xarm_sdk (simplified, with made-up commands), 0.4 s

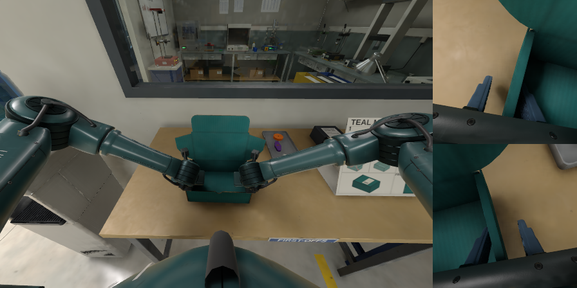R 468 -122 26, 49 -16 -85, -9 -99 14, 43. L 471 125 27, 50 17 -85, 8 -99 -15, 43. Base. Head 2 40. Camera 112 2 524, 77 2 -64, 3 -100 0
right.set_servo_cartesian([467.6, -121.8, 26.3, 170.9, -30.1, -0.6])
right.set_gripper_position(335)
left.set_servo_cartesian([471.5, 125.5, 27.2, -170.3, -30.7, -0.4])
left.set_gripper_position(331)
base.move(0.0, 0.0, 0.0)
head.move(1.6, 40.0)

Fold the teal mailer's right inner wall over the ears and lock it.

right.set_servo_cartesian([467.3, -124.9, 15.7, 168.1, -30.7, -0.8])
left.set_servo_cartesian([473.8, 129.4, 15.8, -167.5, -31.1, -0.3])
base.move(0.1, -0.1, 0.0)
head.move(1.6, 39.9)
